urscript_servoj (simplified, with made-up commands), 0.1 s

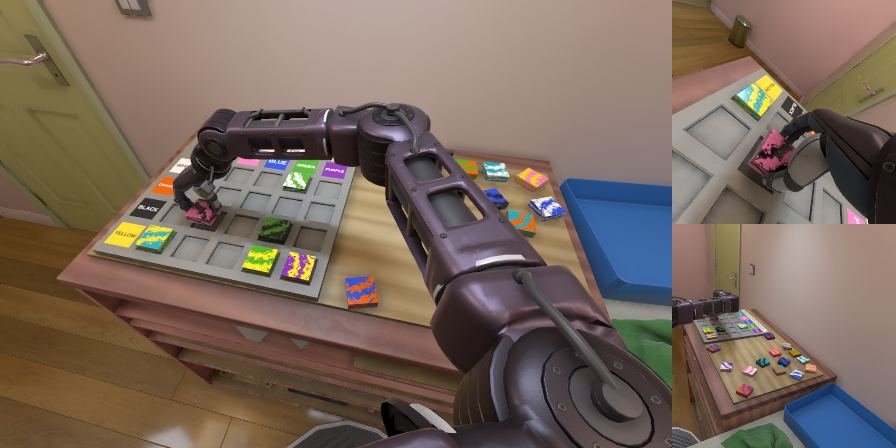R joints 87 26 -96 74 88 -45 2, 614 -25 940, 0 0 -100, 69 72 0, 47, tips 13 9 105, 20 68 105, 5 68 105, -8 36 47, -18 35 43. Torso joints 661. Base. Head -31 50. Camera 118 -42 1378, 55 -34 -76, -52 -86 0
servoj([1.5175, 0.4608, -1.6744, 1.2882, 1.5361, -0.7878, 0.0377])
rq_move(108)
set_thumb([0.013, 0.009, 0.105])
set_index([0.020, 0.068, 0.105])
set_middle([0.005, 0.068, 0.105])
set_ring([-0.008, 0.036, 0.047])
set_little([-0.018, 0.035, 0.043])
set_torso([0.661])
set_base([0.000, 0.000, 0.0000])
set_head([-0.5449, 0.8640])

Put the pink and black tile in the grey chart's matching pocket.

servoj([1.5196, 0.4672, -1.6765, 1.3028, 1.5293, -0.7872, 0.0493])
rq_move(153)
set_thumb([0.014, 0.027, 0.102])
set_index([0.019, 0.059, 0.104])
set_middle([0.005, 0.059, 0.103])
set_ring([-0.008, 0.036, 0.046])
set_head([-0.5439, 0.8638])
